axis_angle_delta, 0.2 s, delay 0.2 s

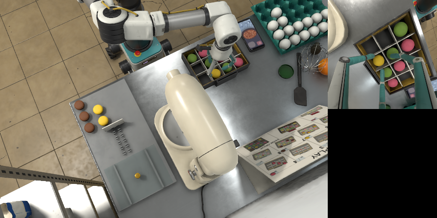R 604 130 57, 0 0 -100, -48 88 0, 57, tips 0 -35 199, 30 17 199, -30 17 200. Base. Camera 966 -275 1189, -26 11 -96, 48 87 -3

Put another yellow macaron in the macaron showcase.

position: -1.0 -3.4 4.0; gripper: 5.7; thumb: 0.0 -0.1 0.0; index: -0.1 -0.1 0.0; middle: 0.0 0.0 -0.1
base: 0.0 0.0 0.0
